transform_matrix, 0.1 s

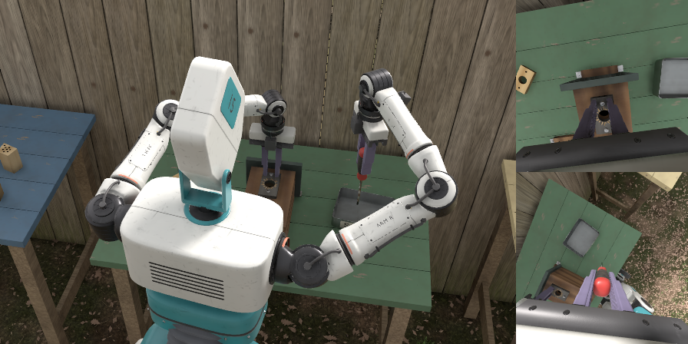R 440 -290 364, 0 0 -100, -88 -47 0, 29. L 552 -10 161, 0 0 -100, 13 -99 0, 24. Base. Camera -804 -384 1489, 69 21 -69, 30 -95 0
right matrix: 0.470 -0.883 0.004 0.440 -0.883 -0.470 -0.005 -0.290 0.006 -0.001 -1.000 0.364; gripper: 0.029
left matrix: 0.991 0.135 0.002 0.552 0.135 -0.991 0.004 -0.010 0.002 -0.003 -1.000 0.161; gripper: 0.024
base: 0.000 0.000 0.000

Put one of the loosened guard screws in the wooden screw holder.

right gripper: 0.000
left matrix: 0.991 0.134 0.001 0.550 0.134 -0.991 0.004 -0.010 0.002 -0.004 -1.000 0.157
